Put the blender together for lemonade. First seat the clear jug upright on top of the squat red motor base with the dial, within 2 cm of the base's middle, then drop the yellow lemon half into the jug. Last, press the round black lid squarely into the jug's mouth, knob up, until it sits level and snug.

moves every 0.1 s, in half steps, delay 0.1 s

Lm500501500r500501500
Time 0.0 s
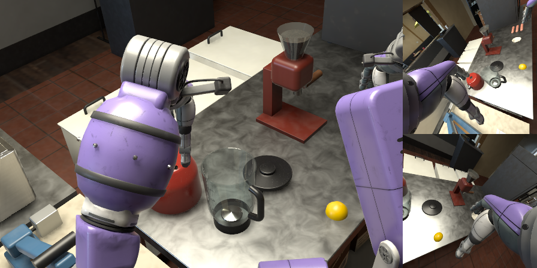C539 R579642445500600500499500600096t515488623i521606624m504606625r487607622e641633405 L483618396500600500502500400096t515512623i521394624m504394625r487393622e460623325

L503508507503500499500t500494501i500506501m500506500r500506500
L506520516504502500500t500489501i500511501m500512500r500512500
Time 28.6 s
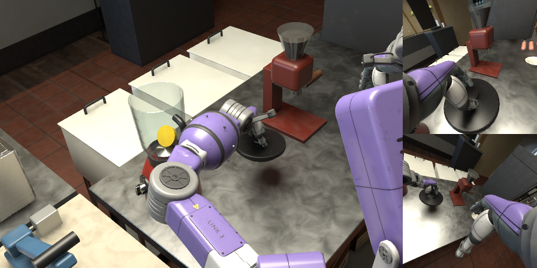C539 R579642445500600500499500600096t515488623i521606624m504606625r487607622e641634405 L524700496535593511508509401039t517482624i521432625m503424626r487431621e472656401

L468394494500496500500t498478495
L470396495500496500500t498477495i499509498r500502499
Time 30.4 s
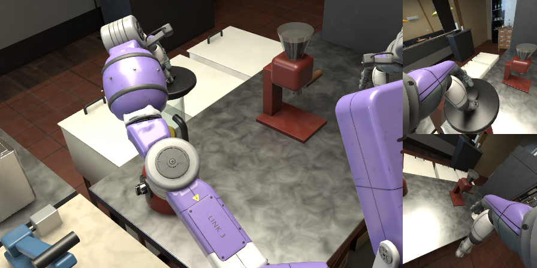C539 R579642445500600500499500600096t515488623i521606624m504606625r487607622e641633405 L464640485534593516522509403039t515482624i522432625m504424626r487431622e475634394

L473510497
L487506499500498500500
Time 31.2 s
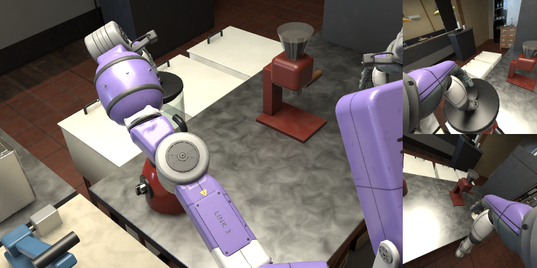C539 R579642445500600500499500600096t515488623i521606624m504606625r487607622e641633405 L459642484533593516524509403039t515482624i522432625m504424626r487431622e480634397

L498510499509500497500
L494516494510500492500
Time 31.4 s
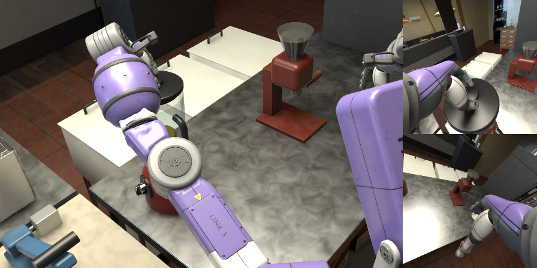C539 R579642446500600500499500600096t515488623i521606624m504606625r487607622e641633405 L459642485534592518524511403039t515482624i522432625m504424626r487431622e476635395

L499514494509500494500
L503516499505500496500
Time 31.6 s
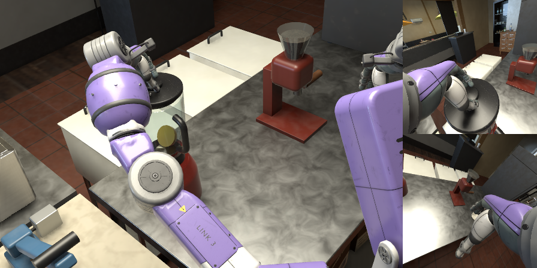C539 R579642445500600500499500600096t515488623i521606624m504606625r487607622e641633405 L458644484536591522524514404039t515482624i522432625m504424626r487431622e466640388

L502518501
L500522500
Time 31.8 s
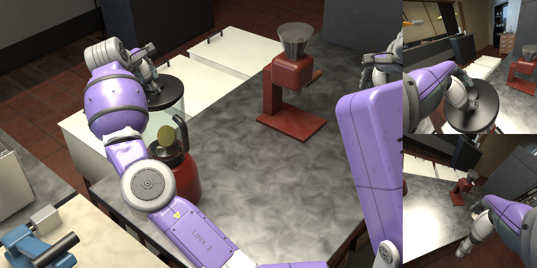C539 R579642445500600500499500600096t515488623i521606624m504606625r487607622e641633405 L459646484537590523524514404039t515482624i522432625m504424626r487431622e465640387

L498520499
L497518501
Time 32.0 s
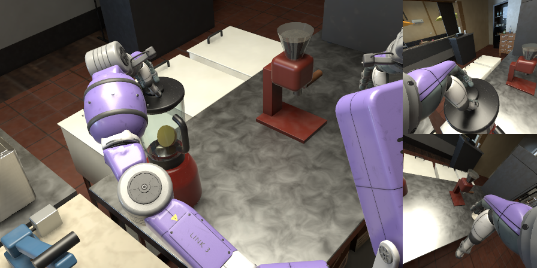C539 R579642445500600500499500600096t515488623i521606624m504606625r487607622e641633405 L459648484537590523524515404039t516482624i522432625m504424626r487431621e463642386

L499524502
hold
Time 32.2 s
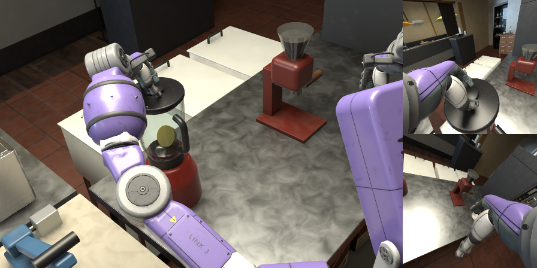C539 R579642445500600500499500600096t515488623i521606624m504606625r487607622e641633405 L459648484537590523524515404039t516482624i522431625m504423626r487430621e463642386

L498524503t501473493i498514496m500513496r500503499
Lt501472492m500514496
